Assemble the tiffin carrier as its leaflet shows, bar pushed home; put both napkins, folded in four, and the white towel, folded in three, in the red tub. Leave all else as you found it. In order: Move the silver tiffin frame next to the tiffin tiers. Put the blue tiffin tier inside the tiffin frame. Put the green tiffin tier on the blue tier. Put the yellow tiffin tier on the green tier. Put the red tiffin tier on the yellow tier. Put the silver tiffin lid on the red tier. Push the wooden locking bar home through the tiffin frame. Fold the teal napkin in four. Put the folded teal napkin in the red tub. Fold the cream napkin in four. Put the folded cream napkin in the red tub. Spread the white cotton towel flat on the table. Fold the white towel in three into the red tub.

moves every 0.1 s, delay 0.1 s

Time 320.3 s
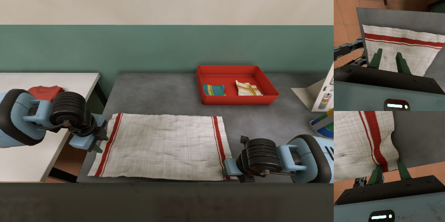C552 R564641280500600500600500500042e636569257 L440620299500600500517500599039e370557268 E500552

R500495500
R500488500
R500481502
R500476504500500500503e502488504
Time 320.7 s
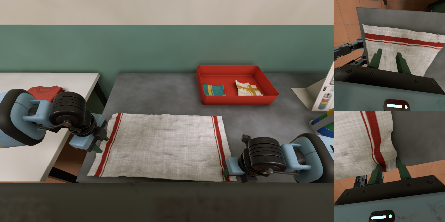C552 R564638280500600500600500500042e636568257 L440620299500600500517500599039e370557267 E500552

R500473508e501486506
R500473512
R500476515
R500482515
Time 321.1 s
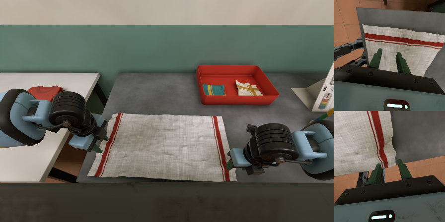C552 R564625285500600501600500500045e637562260 L440619299500600500517500599039e370557267 E500552

R500490510
R500497504
hold
hold
hold
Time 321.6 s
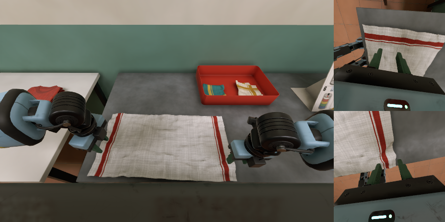C552 R564622287500600500600500500045e636561261 L440619299500600500517500599039e370557267 E500552

B502496500
B505489500
B509481499
B512475499
B514470499
